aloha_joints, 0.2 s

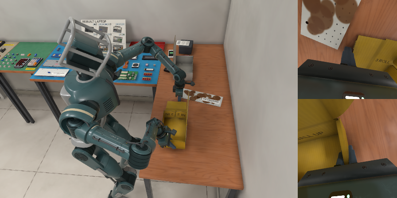R joints 87 24 -119 112 42 -69 107, 453 -70 21, 51 0 -86, -2 -100 -1, 9. L joints 88 55 -114 93 88 -65 37, 466 318 12, 0 0 -100, -2 -100 0, 0. Torso joints 386. Base. Camera 506 -780 1099, -16 70 -70, 99 15 -8
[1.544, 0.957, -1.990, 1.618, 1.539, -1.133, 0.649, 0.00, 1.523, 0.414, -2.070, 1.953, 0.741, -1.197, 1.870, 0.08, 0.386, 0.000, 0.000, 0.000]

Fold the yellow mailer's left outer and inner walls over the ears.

[1.541, 0.946, -1.988, 1.639, 1.537, -1.134, 0.679, 0.00, 1.503, 0.411, -2.085, 1.953, 0.689, -1.199, 1.902, 0.00, 0.385, 0.000, 0.000, 0.000]
